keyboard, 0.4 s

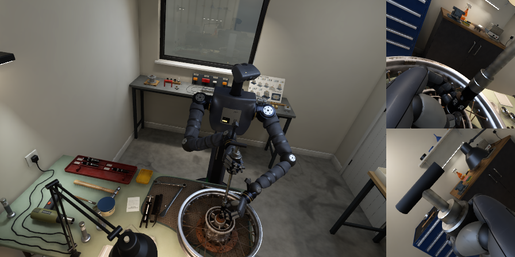R 278 613 682, 56 7 -82, -82 1 -57, 0, tips 16 52 117, 21 56 124, 5 37 118, -12 45 120, -25 65 109. L 265 964 710, -90 42 -4, -5 0 100, 19, tips 15 -28 124, 24 -62 125, 6 -62 125, -10 -43 56, -22 -42 51. Base. Camera 1157, 6 54 84, 99 -11 0

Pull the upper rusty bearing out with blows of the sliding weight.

R> a1 f8 w1 L> f5 x15 thumb 1 0 0
